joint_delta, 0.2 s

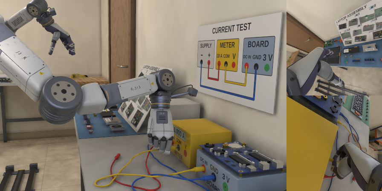R joints 27 40 -5 71 24 -108 122, 507 -533 826, 23 25 -94, -66 -67 -34, 0, tips 16 37 106, 19 51 108, 6 45 63, -10 42 56, -22 41 51. L joints 81 40 -63 115 57 -98 65, 544 136 1127, 0 0 -100, -100 0 0, 96, tips 15 12 123, 21 -106 124, 4 -106 125, -13 -107 122, -28 -104 102. Torso joints 738. Base. Camera -143 -1071 1138, 71 69 -16, 70 -71 1

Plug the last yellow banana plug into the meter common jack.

R523497491470494510490500t503512493i502489494m500500500r500500500l500500500 L500499500498500500499500
